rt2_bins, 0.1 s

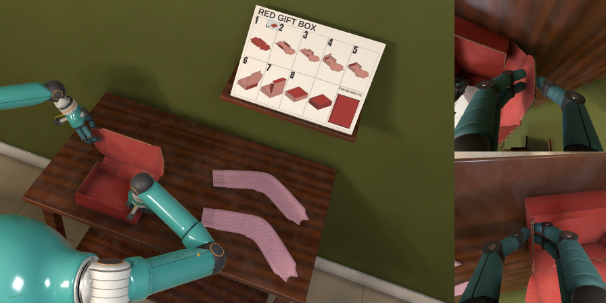R 478 -124 47, 24 14 -96, -2 99 14, 0, tips 0 -7 145, 12 7 146, -12 7 147. L 642 133 136, 19 -45 -87, 91 41 -1, 13, tips 0 16 145, 12 -15 146, -12 -14 147. Base. Camera -387 -546 1455, 66 12 -74, 32 -94 13

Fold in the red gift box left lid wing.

0 128 128 128 128 128 128 255 128 128 128 128 128 128 128 128 128 128 127 128 127 128 141 228 128 128 128 128 128 128 128 128 128 128 128 128
